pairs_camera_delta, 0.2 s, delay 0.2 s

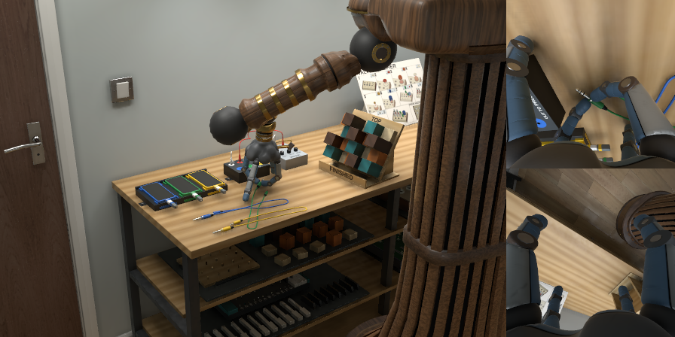R 890 -285 2314, 1 92 39, -93 16 -34, 195, tips 0 -110 179, 109 0 179, 0 109 179, -109 0 179. L 26 59 2217, -6 90 42, 91 22 -34, 6, tips 0 13 161, 128 0 170, 0 -12 162, -130 0 170. Base. Camera 938, -1 -92 -39

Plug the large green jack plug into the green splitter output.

R: position x=+0 y=+0 z=+0 thumb thumb_x=+0 thumb_y=+0 thumb_z=+0 index index_x=+0 index_y=+0 index_z=+0 middle middle_x=+0 middle_y=+0 middle_z=+0 ring ring_x=+0 ring_y=+0 ring_z=+0 | L: position x=+11 y=-49 z=-5 rotation rx=-1.9 ry=+8.2 rz=+3.0 grip=-6 thumb thumb_x=+0 thumb_y=-4 thumb_z=-3 index index_x=-8 index_y=+0 index_z=+5 middle middle_x=-1 middle_y=+6 middle_z=-4 ring ring_x=+1 ring_y=+0 ring_z=+1 | base forward=+0 left=+0 turn_left=+0.0
